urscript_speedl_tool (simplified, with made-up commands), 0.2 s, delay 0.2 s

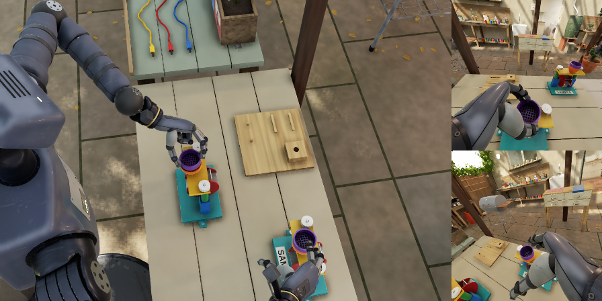R 164 1101 393, -25 64 72, 94 0 33, 96, tips 15 -12 123, 21 106 124, 4 106 125, -13 107 122, -28 104 102. L -68 1181 690, 27 77 -59, -91 0 -41, 51, tips 15 -13 124, 23 -78 125, 6 -79 125, -10 -42 56, -22 -42 51. Base. Camera 1403, 2 86 52, 100 -2 0

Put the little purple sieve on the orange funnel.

right: speedl(in_tool([0.000, 0.000, 0.000, 0.00, 0.00, 0.00]), a=5)
right: rq_move(0)
right: set_thumb([0.000, 0.000, 0.000])
right: set_index([0.000, 0.000, 0.000])
right: set_middle([0.000, 0.000, 0.000])
right: set_ring([0.000, 0.000, 0.000])
right: set_little([0.000, 0.000, 0.000])
left: speedl(in_tool([0.001, -0.002, 0.001, 0.00, 0.00, 0.00]), a=5)
left: rq_move(160)
left: set_thumb([0.000, 0.000, 0.000])
left: set_index([0.000, 0.000, 0.000])
left: set_middle([0.000, 0.000, 0.000])
left: set_ring([0.000, 0.000, 0.000])
left: set_little([0.000, 0.000, 0.000])
set_base([0.000, 0.000, 0.00])
